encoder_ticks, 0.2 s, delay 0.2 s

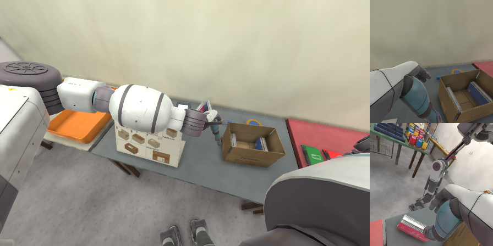R joints -14 125 -63 118 3 41 -2, 94 -583 174, 1 -1 -100, -23 97 -1, 51, tips 22 22 153, 30 93 155, 6 94 154. L joints 96 14 -110 122 29 -54 121, 428 -274 253, -19 -46 -87, -93 37 1, 119, tips 21 14 152, 30 -130 154, 6 -130 155. Torso joints 557. Base. Head -14 52. Camera 117 -19 771, 60 -15 -78, -25 -97 0
1892,3476,1328,3389,2086,2512,2027,51,22,22,153,30,93,155,6,94,154,3138,2209,791,3434,2374,1435,3420,119,21,14,152,30,-130,154,6,-130,155,557,0,0,2048,1884,2636

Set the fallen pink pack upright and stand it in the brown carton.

1869,3449,1348,3368,2071,2508,2033,51,22,22,153,31,93,155,6,94,154,3137,2207,791,3432,2375,1434,3420,119,21,14,151,30,-130,154,6,-131,155,557,0,0,2048,1883,2636
